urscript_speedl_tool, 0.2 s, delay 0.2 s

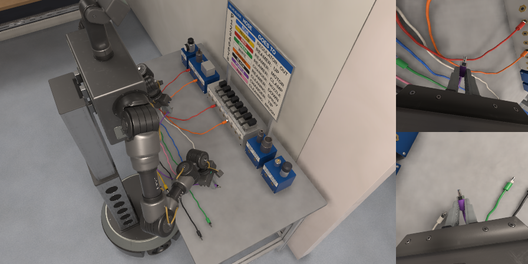R 74 1354 660, 36 92 -13, -32 -1 -95, 14. L -158 1352 1097, 41 91 -2, 83 -38 -42, 13. Base. Camera 1437, 0 82 58, 100 0 0

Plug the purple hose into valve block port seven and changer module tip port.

speedl(in_tool([0.055, -0.132, 0.023, 0.30, -0.07, -0.56]), a=5) # right
rq_move(255) # right
speedl(in_tool([-0.001, 0.220, 0.101, -0.07, -0.09, 0.49]), a=5) # left
rq_move(255) # left
set_base([0.000, 0.000, 0.00])
